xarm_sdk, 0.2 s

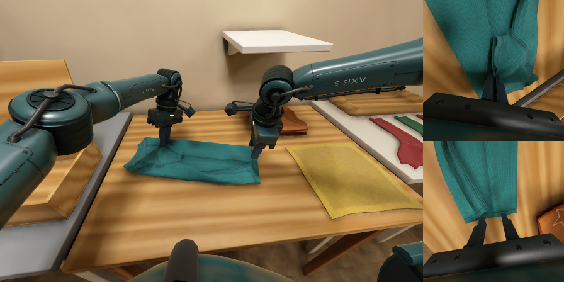R 447 -186 858, 18 -1 -98, 97 -16 18, 34. L 564 94 815, -25 22 -94, -69 64 34, 3. Base. Head -8 40. Camera 113 -12 1187, 76 -11 -64, -14 -99 0
right.set_servo_cartesian([447.0, -186.2, 857.7, 169.7, -1.1, 80.9])
right.set_gripper_position(265)
left.set_servo_cartesian([564.5, 93.5, 815.4, 160.4, -0.5, -132.7])
left.set_gripper_position(21)
base.move(0.0, 0.0, 0.0)
head.move(-7.9, 40.1)

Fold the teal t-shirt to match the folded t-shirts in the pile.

right.set_servo_cartesian([447.0, -186.3, 857.7, 169.7, -1.1, 80.9])
left.set_servo_cartesian([564.9, 93.1, 814.6, 160.4, -0.5, -132.7])
left.set_gripper_position(28)
base.move(-0.2, 0.0, 0.0)
head.move(-7.9, 40.2)
